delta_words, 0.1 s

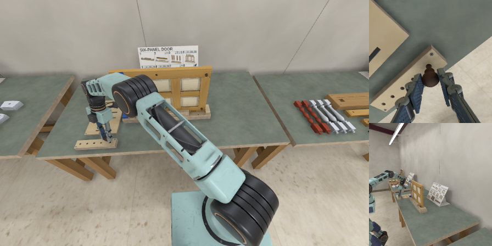R -419 653 407, -12 96 -27, 91 0 -42, 29. Base. Camera 729, 0 79 61, 100 0 0

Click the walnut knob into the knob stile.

R right 12 up 28 near 1 tipaway 2 tipright 1 close 9 B500500500
